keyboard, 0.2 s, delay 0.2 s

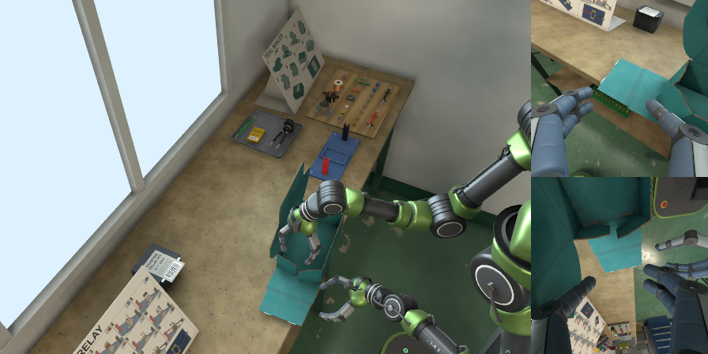R 92 1264 826, -12 94 -32, 87 -6 -50, 66, tips 0 -42 146, 12 41 147, -12 41 147. L 176 1358 718, -83 56 6, 1 -9 100, 74, tips 0 46 146, 12 -45 147, -12 -45 147. Base. Camera 2243, 0 75 67, 100 0 0

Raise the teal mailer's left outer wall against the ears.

R> f18 x1 L> d1 f18 s1 x1
